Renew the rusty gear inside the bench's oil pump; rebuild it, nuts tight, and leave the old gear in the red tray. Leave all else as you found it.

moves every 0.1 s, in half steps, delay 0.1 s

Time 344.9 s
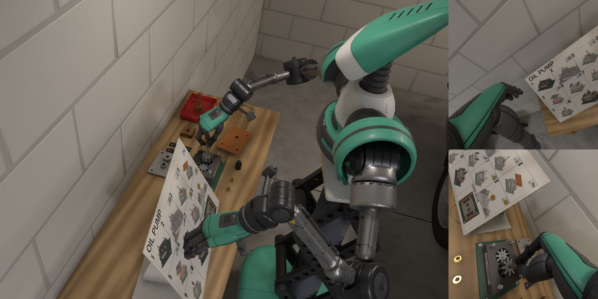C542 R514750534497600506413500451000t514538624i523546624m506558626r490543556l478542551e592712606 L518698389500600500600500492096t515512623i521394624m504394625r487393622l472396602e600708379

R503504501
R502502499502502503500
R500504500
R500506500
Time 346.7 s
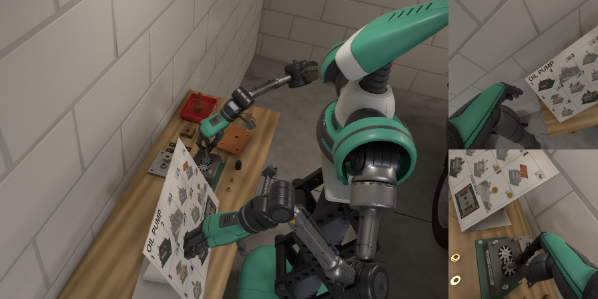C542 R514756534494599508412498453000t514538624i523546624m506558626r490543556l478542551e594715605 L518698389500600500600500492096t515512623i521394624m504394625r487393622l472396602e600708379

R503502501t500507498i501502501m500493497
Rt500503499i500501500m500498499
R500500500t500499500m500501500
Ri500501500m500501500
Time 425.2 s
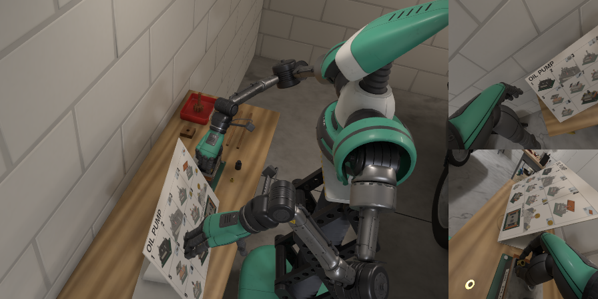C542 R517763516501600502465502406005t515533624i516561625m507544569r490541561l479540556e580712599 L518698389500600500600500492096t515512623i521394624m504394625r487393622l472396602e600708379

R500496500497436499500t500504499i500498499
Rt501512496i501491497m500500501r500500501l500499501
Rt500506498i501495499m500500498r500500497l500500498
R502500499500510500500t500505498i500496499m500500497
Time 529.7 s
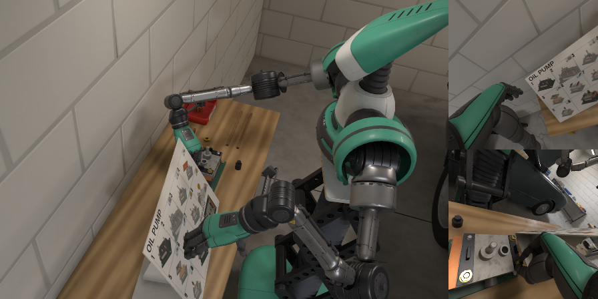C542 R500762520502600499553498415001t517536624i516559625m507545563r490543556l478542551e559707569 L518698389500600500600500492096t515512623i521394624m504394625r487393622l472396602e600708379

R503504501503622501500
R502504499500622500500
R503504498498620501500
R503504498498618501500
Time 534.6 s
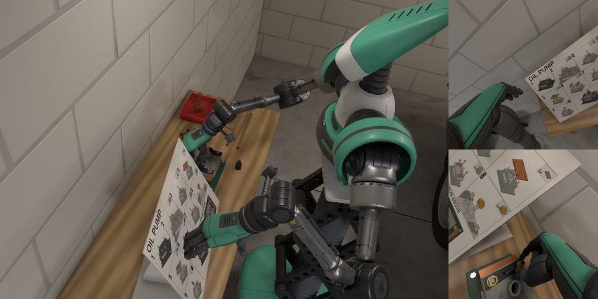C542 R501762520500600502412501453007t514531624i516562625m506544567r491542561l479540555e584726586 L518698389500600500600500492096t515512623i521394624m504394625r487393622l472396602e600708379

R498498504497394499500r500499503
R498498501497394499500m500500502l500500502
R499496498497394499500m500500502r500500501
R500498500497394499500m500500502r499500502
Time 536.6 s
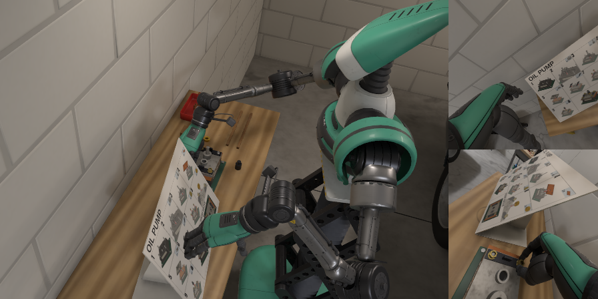C542 R501762520501600501444501417001t514535624i516558625m507544568r490540561l479540555e578718589 L518698389500600500600500492096t515512623i521394624m504394625r487393622l472396602e600708380

R500502500501620502500t504517494i503482493m500500497r500501498l500501498
R499502498501612502500t503512496i501487495m500500498l500501499
R502502499501574502500t501504499i500496499m500500501r500500501l500500501
R502502499501532502500t500499500i499501500
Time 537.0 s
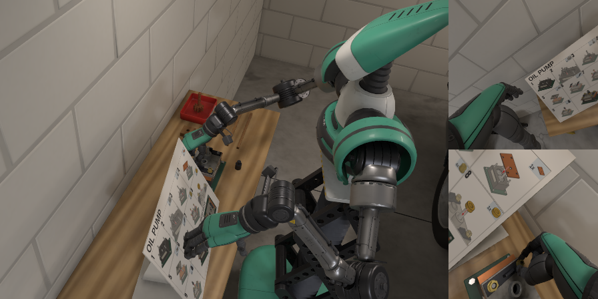C542 R501762520500600500402501481001t514535624i517558625m507544565r490541558l479541553e584725586 L518698389500600500600500492096t515512623i521394624m504394625r487393622l472396602e600708380

R500502500i500501500
R500502500500490500500t501498500i500502500
R500502500502448499500t501498500i500502500
R501500502502406499500i500502500
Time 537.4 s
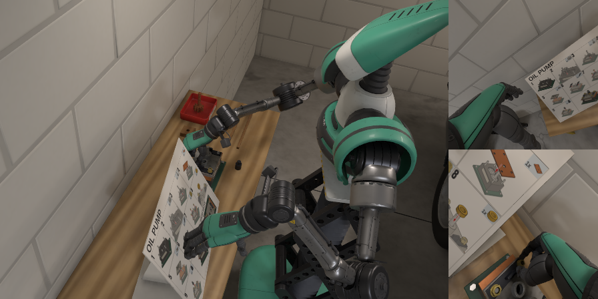C542 R501762520500600501402500482005t514533624i517561625m507544567r490540560l478540554e584727584 L518698389500600500600500492096t515512623i521394624m504394625r487393622l472396602e600708380

R501498504500386500500
R501498504497384499500
R498498501497384499500
R498496501497384499500
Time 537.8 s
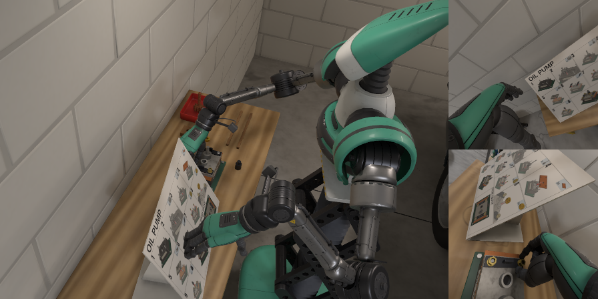C542 R502763520501600502442502418007t514532624i517563626m507544567r490540560l478540554e580719591 L518698389500600500600500492096t515512623i521394624m504394625r487393622l472396602e600708380

R497496499497382499500
R497496499497380499500
R499498498497378499500
R500498500500384500500t501501501i498498500m500499507r500500506l501499506
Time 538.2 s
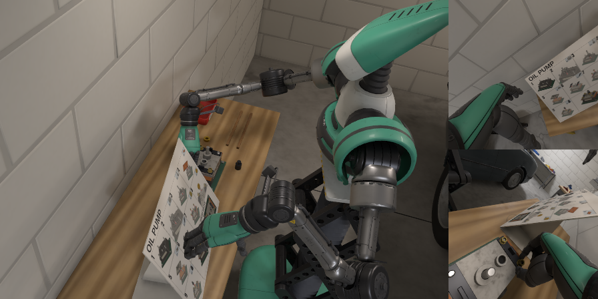C542 R501763521500600501521501402007t514532624i517562625m507544567r490540560l478540554e568712582 L518698389500600500600500492096t515512623i521394624m504394625r487393622l472396602e600708380

R500496500500422500500t501503501i498500500
Rt501504501
Rt501505499i501494499l500500501
R503500501500506500500t501511496i502487496m500500498r500501498l500500498
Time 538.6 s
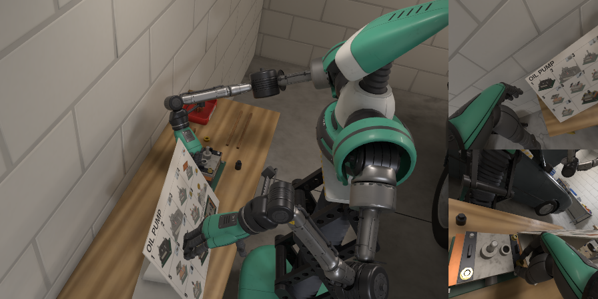C542 R501762521501600500562500421004t515534625i515562625m507543574r490540566l479539560e558705568 L518698389500600500600500492096t515512623i521394624m504394625r487393622l472396602e600708380

R502502499500544500500t502516494i503482494m500500497r500500497
R500502500502588499500t503516494i503485494m500500497l501500497
R501500502502614499500t503518493i503485494m500500497r500500497
R501500502500622500500t503519493i503484494m500500497r500500497l501500497
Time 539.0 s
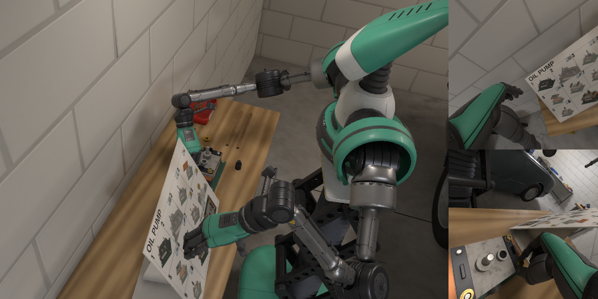C542 R501762520501600501527501404001t515535624i517558625m507543571r490540563l479539557e563709575 L518698389500600500600500492096t515512623i521394624m504394625r487393622l472396602e600708380

R503502501498622501500t503518493m500500497
R503502498499620503500m500500497r500500497l500500498e572540548
R503502498501620502500m500500497l500500498e562546519
R502502499500620500500
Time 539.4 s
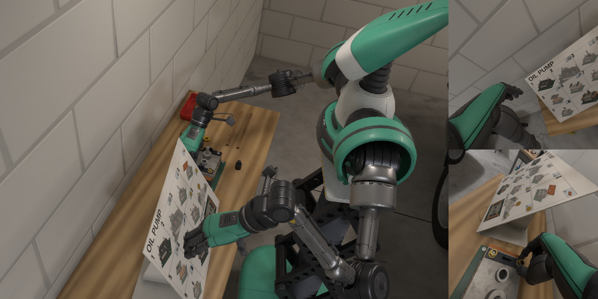C542 R501762520501600501446502416000t513536624i518558625m507543567r491540560l479539554e577717589 L518698389500600500600500492096t515512623i521394624m504394625r487393622l472396602e600708380

R501502497498620501500t506517494i501484493m500500497r499501498l500501498
R499502498501620502500t505515495i501485494
R499500498501590502500t502507498i500493498m500500499r500500499l500500499
R499500498501546502500t499500500i501500500m500500502r501499501l500499501
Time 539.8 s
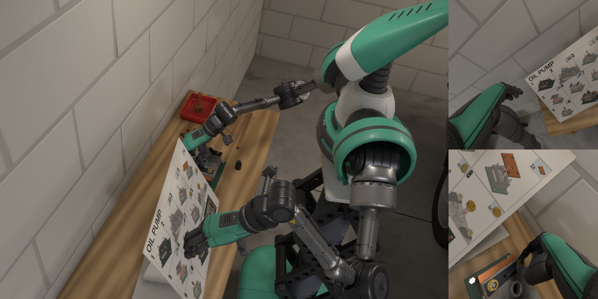C542 R501762520501600500402501482000t514535624i517558625m507544564r490541558l479540552e584726585 L518698389500600500600500492096t515512623i521394624m504394625r487393622l472396602e600708379

Rt499499499i501501500m500500502
Rt500499499i501502500r500500501
R501500502500502500500t500499500i500502500
Ri500502500
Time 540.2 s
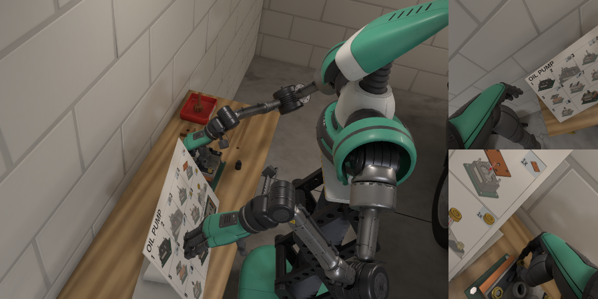C542 R501762520500600501400500493004t513533623i518560625m507544566r491540559l479539553e585729581 L518698389500600500600500492096t515512623i521394624m504394625r487393622l472396602e600708379

R500500500i500502500
hold
R500500500500498500500
R500498500502470499500i500499500
R500498500502430499500t501499499i500499500
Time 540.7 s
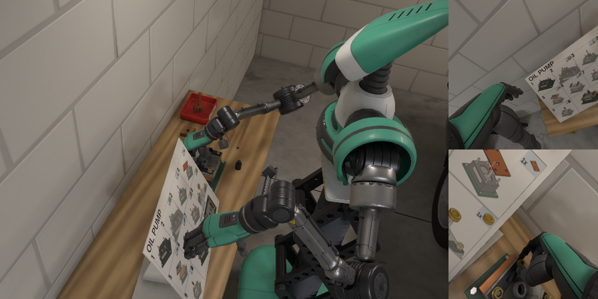C542 R501762520500600500400500493005t512532624i518562625m507544566r491540559l479539553e585729581 L518698389500600500600500492096t515512623i521394624m504394625r487393622l472396602e600708379

R501500502500404500500
R502500503497396499500t501498500i499501500m500500504r500500502l501500502
R501498502497394499500t501498501i498502500m500500506
R498498501497394499500t501499501l500500502
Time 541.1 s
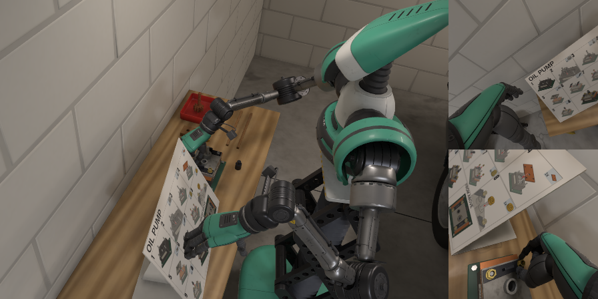C542 R501763520501600502420502440006t513532623i518562625m507543566r491540559l479539554e583722589 L518698389500600500600500492096t515512623i521394624m504394625r487393622l472396602e600708379

R498498501498394501500r500500502l500500502
R500498500497394499500t501500500m499500502
R500498500497394499500r500500502l500500502
R500498500499392498500i499500500m500500502r499500502l500500502
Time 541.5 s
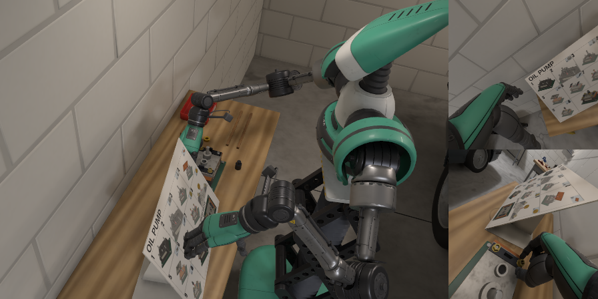C542 R501763520501600502482502402008t514530624i516563625m507543572r491540562l479539556e573716586 L518698389500600500600500492096t515512623i521394624m504394625r487393622l472396602e600708379

R500498500500392500500
R500498500500396500500r500500503l500500502
R500498500500424500500t500504500i500496500m500500501
hold
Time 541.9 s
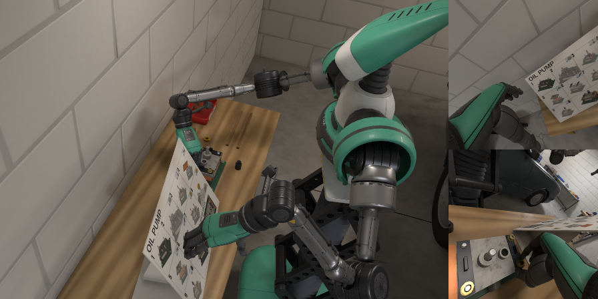C542 R501763521501600500553500415008t515530624i515564625m507543574r490540564l478539558e560707571 L518698389500600500600500492096t515512623i521394624m504394625r487393622l472396602e600708379

Ri500496500
Rt501500500i500499500
R501502502501534502500t501506498i501494498m500500499r500500499l501500499
R500502500501580502500t502513496i502487495m500500497r500500497l501500497
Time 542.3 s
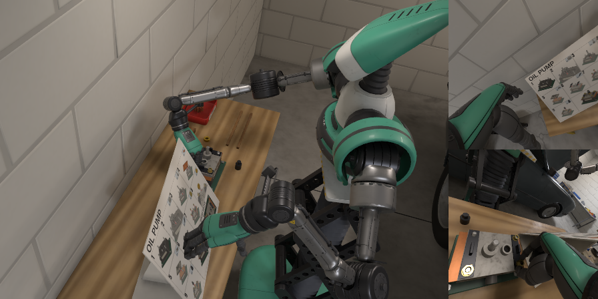C542 R501762521501600501566500425004t514533624i516560625m507543574r491540566l478539559e557705566 L518698389500600500600500492096t515512623i521394624m504394625r487393622l472396602e600708379

R501502502500612500500t502519493i503483493
R501500502500622500500m500500497r500500497
R501500502500624500500i503484494m500500497r500500497l501500498
R502500499498622501500m500500497l501501498
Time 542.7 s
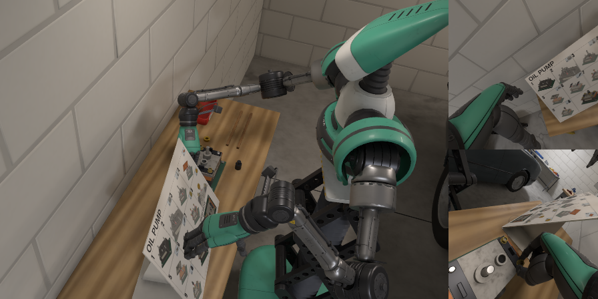C542 R501763520501600502505502400000t514535623i516558624m507543571r491540563l479539557e569714582 L518698389500600500600500492096t515512623i521394624m504394625r487393622l472396602e600708379

R502500499498618501500m500500497r500500497l500501498
R502500499498614501500m500500497r499500497l500500498
R501500497501616502500
R499500498501620502500t504516494m500500497r500501498l500501498
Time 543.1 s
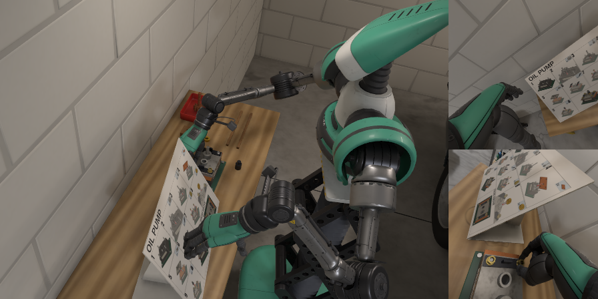C542 R501762520501600501430502428000t514536623i517558625m507544568r491540560l479540554e581720590 L518698389500600500600500492096t515512623i521394624m504394625r487393622l472396602e600708379

R499500498499602503500t502509497i501491497m500500499r500501499l500501499
R499500498499558503500t500501500i500499500m500500501r500500501l500500501
R499500498501522502500t500499500i500501500
Rt500499500i500502500
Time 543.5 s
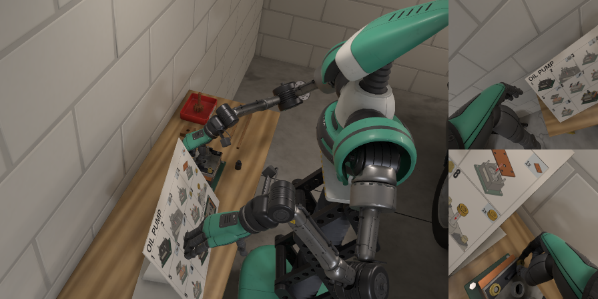C542 R501762520500600500401500486001t513535623i517559625m507544566r490540558l479540553e584727583 L518698389500600500600500492096t515512623i521394624m504394625r487393622l472396602e600708379

R500500500502480499500t501499500i500502500
R501500502502434499500
R501500502500396500500
R501498504497384499500
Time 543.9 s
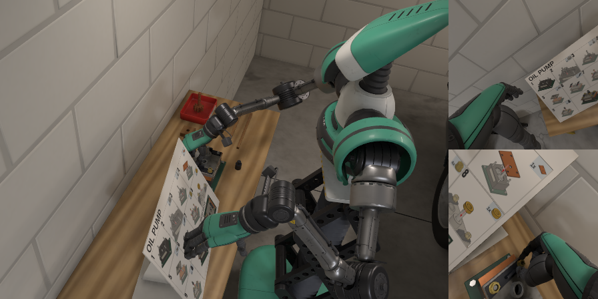C542 R501763520501600502405501469005t514533624i517561625m507544567r490540559l478540554e584725586 L518698389500600500600500492096t515512623i521394624m504394625r487393622l472396602e600708379

R501498504497384499500
R499498503497386499500
R498498501497384499500
R499498498497382499500
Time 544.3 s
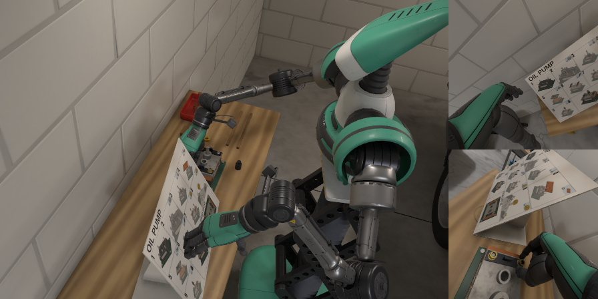C542 R501763521501600502456502410005t514533624i516562625m507544567r490540559l478540554e577717590 L518698389500600500600500492096t515512623i521394624m504394625r487393622l472396602e600708379

R500498500497380499500i500498499
R500498500498380501500
R500498500500394500500t501503500i499502500m499500507r500500507l500499506
R500498500500436500500i499498500r500501506
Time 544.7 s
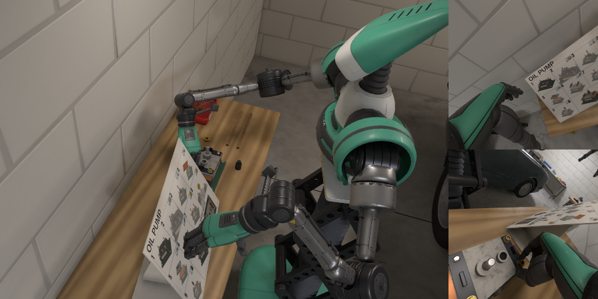C542 R501763521500600501537500407005t514532624i516561625m507544567r490540559l478540554e563709576 L518698389500600500600500492096t515512623i521394624m504394625r487393622l472396602e600708379

Rt502511497i501491497m500500503r500501503l501500502
Rt502518494i502483494m500500497r500500497l501501497
R503500501502516499500t502514495i502488496m500500497r500500497l501501497
R502500499502558499500t502512496i501490497m500500497r500500497l501500498
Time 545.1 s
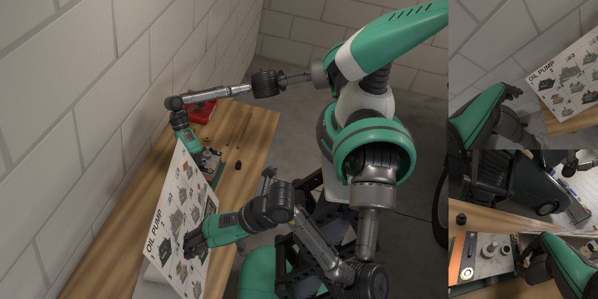C542 R501763521501600500562500421001t514535624i516559624m506543572r490540564l479539557e558705568 L518698389500600500600500492096t515512623i521394624m504394625r487393622l472396602e600708379

R500500500503598501500m500500497r500500497l500500498
R501500502501618502500t503515495i502488496m500500497l500500498
R503500501498622501500t502516494i502486495m500500497r500500497l500500498e578536587
R502500499498622501500t503517494i503485494m500500497r500501497l500501498
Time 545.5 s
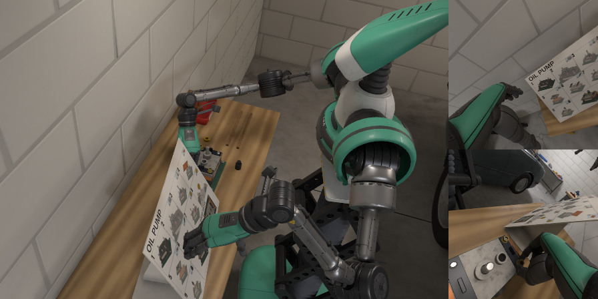C542 R501763520501600502510502401001t515535623i516559624m506544568r491540560l479540554e568713581 L518698389500600500600500492096t515512623i521394624m504394625r487393622l472396602e600708379

R502500499498618501500t503517494i503484494m500500497l500501498e567540537
R501500497498618501500m500500497l500501498
R501500497501620502500m500501498r499501499e545550485
R499500498501620502500
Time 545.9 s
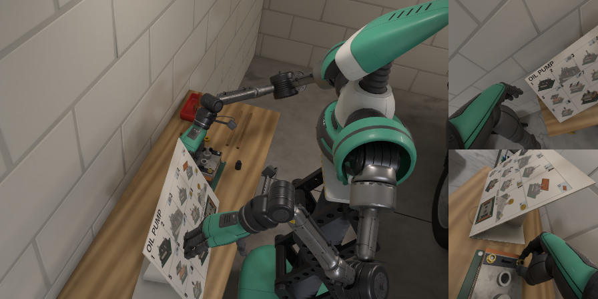C542 R501763520501600501433502426000t514536623i517558624m506544564r491541557l479541552e581720590 L518698389500600500600500492096t515512623i521394624m504394625r487393622l472396602e600708379

R499500498501616502500t503513496i502488496l500501499
R499500498501578502500t501505499i500496499r501500500l500501500
R499500498501534502500t500499500i500501500m500499501l500500501
Rt500499500l500499501
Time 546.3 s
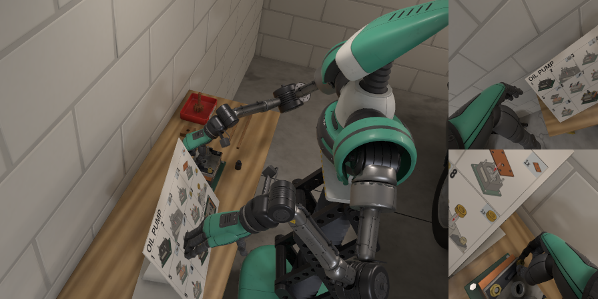C542 R501762520501600500401501490001t514535624i517559625m506545563r490541557l478542551e585728582 L518698389500600500600500492096t515512623i521394624m504394625r487393622l472396602e600708379

R500500500500502500500t501499500i500502500
hold
hold
R500500500
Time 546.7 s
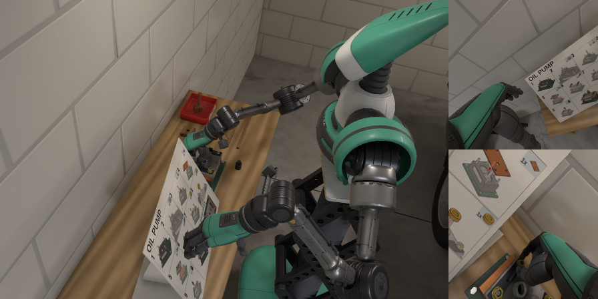C542 R501762520500600500400501493004t513533624i517561625m507544564r491541557l478541552e585729581 L518698389500600500600500492096t515512623i521394624m504394625r487393622l472396602e600708379

Rt501500499
R500500500500494500500i500499500
R500500500500458500500
R501500502503420501500
R502498503500400500500
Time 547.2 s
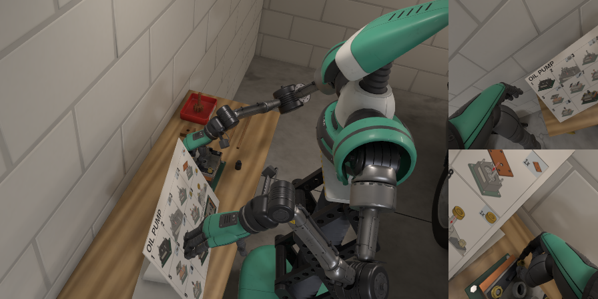C542 R501763520501600501402501483004t514533623i517561625m507544564r491541557l478541552e585728583 L518698389500600500600500492096t515512623i521394624m504394625r487393622l472396602e600708379

R502498503499396498500
R499500503497394499500
R498500501497394499500i500498499
R500498500497394499500
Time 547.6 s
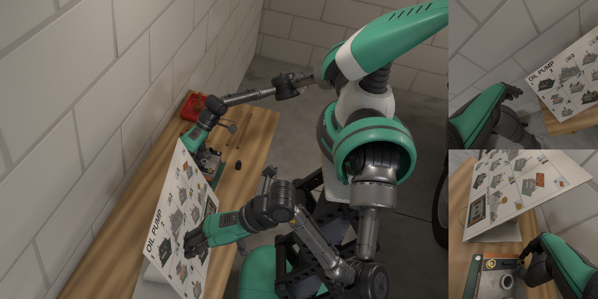C542 R501763520501600502437502422004t514533623i516561625m507544564r491541557l478541552e580720590 L518698389500600500600500492096t515512623i521394624m504394625r487393622l472396602e600708379

R500498500497392499500i500497499
R500498500497394499500
R500498500498394501500
R501498502500394500500
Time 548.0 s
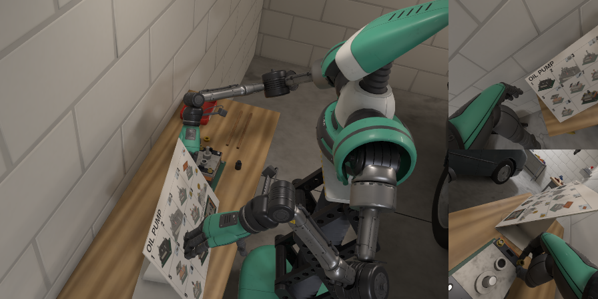C542 R501763520501600501506501400004t514533623i516560624m507544564r491541557l478541552e569713582 L518698389500600500600500492096t515512623i521394624m504394625r487393622l472396602e600708379

R501498502500400500500t501500501i499500500m500500510r499499509l501498508
R500498500500436500500t501507498i500494498m500500508r499499507l501499506
Rt502514496i502487496m500501503r499500503l501500502
Rm500500497r500500497
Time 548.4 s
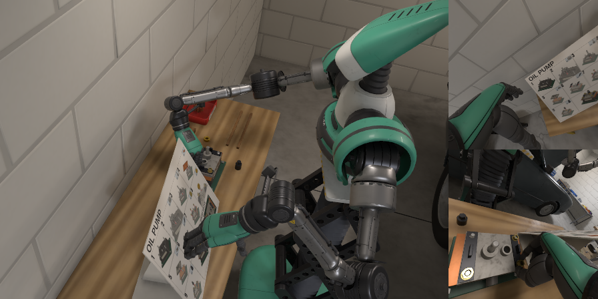C542 R501763520501600500565499424003t515533624i516559624m507543571r490540563l479539558e557705567 L518698389500600500600500492096t515512623i521394624m504394625r487393622l472396602e600708379

R501500502503508501500t501513496m500500497r500500497
R500500500503548501500t502514496i502488496m500500497r500500497l500501498
R500502500500592500500i502487495m500500497r500501497l500501498
R501500502498616501500t502516495i502486495m500500497l500501498
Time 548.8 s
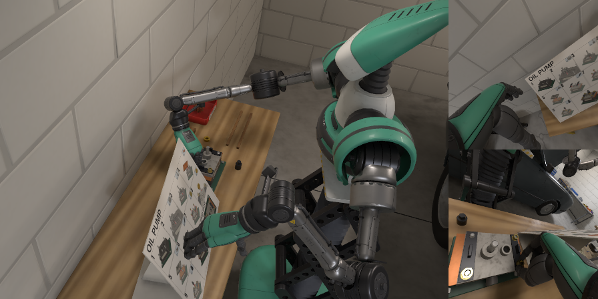C542 R501763520501600502556501417001t515535623i517558624m507544568r490540560l479540555e559707569 L518698389500600500600500492096t515512623i521394624m504394625r487393622l472396602e600708379

R501500502498622501500t502517494i502485494m500500497r500501498l500501498e579544592
R501502502500622500500r500501498l500501498
R502502499500620500500i503484493m500501498l500501498
R502502499498618501500e565546520
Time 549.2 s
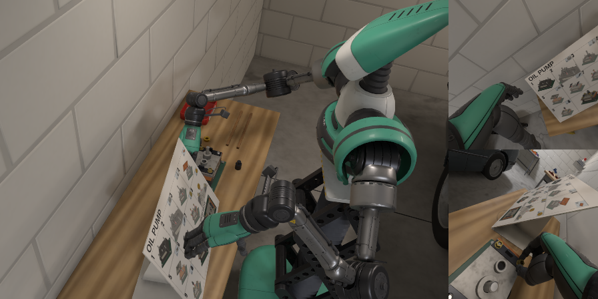C542 R501763520501600502477502403000t515536623i516558624m507544564r490542557l478542552e574716587 L518697389500600500600500492096t515512623i521394624m504394625r487393622l472396602e600708379

R502502499499618503500i502484494r499501499
R500502500501622502500
R497500499501620502500t505514495i501486495
R497500499501586502500t502506499i502494498
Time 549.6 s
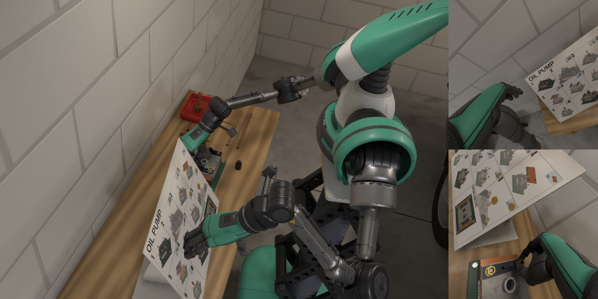C542 R501763520501600501413501451001t513536623i516558624m507545563r490543556l478542551e584724587 L518698389500600500600500492096t515512623i521394624m504394625r487393622l472396602e600708379

R498500501501542502500t499500500i502500500r501499500
Rt499499500i501501500
R500500500501500502500i500501500
R500500500500462500500
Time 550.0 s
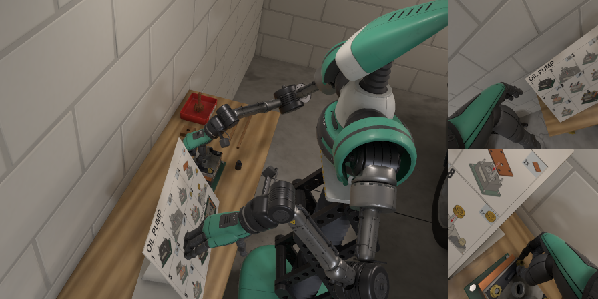C542 R501762520500600501401501488003t513534624i518559625m507545563r490542556l478542551e585729581 L518698389500600500600500492096t515512623i521394624m504394625r487393622l472396602e600708380

R502502499502414499500t500500499
R501500502500386500500
R501500504497380499500i500500499e469458530
R499498506497380499500
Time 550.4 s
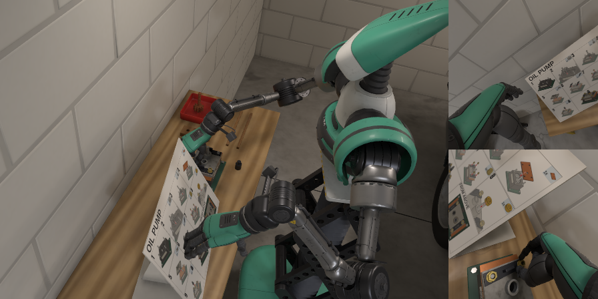C542 R501763520501600502418502443004t513533623i518560625m507545563r491542556l478542551e583723588 L518698389500600500600500492096t515512623i521394624m504394625r487393622l472396602e600708380

R498498501497378499500
R500498500497378499500t502500501i498500500m499499511r499498510l501497508
R500498500497378499500t502504500i498497500m499499509r499499508l501497507
R500496500497380499500m500500506r500500505l501498505
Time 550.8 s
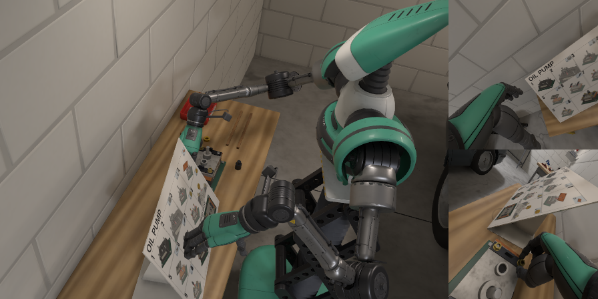C542 R501763520501600502488502401004t514533623i517561624m507544565r490541558l478541552e572716585 L518698389500600500600500492096t515512623i521394624m504394625r487393622l472396602e600708379

R498496501500382500500i500496499m500500499l500501500
R500496500500418500500t500505499i501494499m500500498r500501498l500501498
R502498499500462500500t500507498i501492498m500500498
R504500502500492500500t500508498i501492498m500500498r500500498l500500498
